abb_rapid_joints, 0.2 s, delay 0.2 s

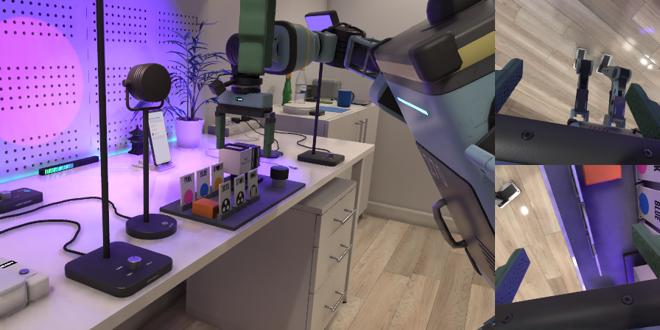R joints -31 114 66 119 100 -85 -14, 443 -323 161, 0 1 -100, 90 -43 -1, 110. L joints 161 50 -88 115 -53 106 -109, 377 221 369, 0 0 -100, 0 -100 0, 110. Torso joints 333. Base. Camera 341 666 380, 9 -96 -25, -99 -10 5
T_ROB_R: MoveAbsJ [-31.1,114.2,66.3,119.0,100.5,-85.4,-14.3], vmax, fine, tool0;
T_ROB_R: g_MoveTo 110.0;
T_ROB_L: MoveAbsJ [160.5,50.0,-88.0,115.3,-53.1,106.4,-108.7], vmax, fine, tool0;
T_ROB_L: g_MoveTo 110.0;
Set_torso [332.6];
Set_base [0.0,0.0,0.0];

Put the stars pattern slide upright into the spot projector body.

T_ROB_R: MoveAbsJ [-34.5,113.1,67.8,118.6,98.1,-85.3,-18.0], vmax, fine, tool0;
T_ROB_L: MoveAbsJ [160.4,50.0,-88.1,115.4,-53.2,106.3,-108.7], vmax, fine, tool0;
Set_base [-0.1,-0.2,0.0];
